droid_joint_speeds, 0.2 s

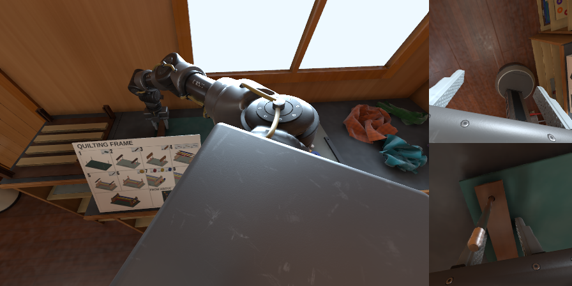R joints 79 33 -120 37 -59 21 -19, 608 -498 37, 0 0 -100, -86 -52 0, 46. L joints 135 33 -131 94 -75 36 142, 538 333 417, 0 0 -100, 0 -100 0, 110. Torso joints 863. Base. Head -64 53. Camera 83 -67 701, 26 -55 -80, -90 -44 0

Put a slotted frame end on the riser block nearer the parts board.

[0.24, 0.23, 0.12, 0.46, -0.19, -0.22, 0.06, 0.58, 0.01, 0.00, 0.00, 0.01, 0.00, 0.00, 0.01, 0.00, 0.000, 0.000, 0.000, 0.00, 0.00, 0.00]
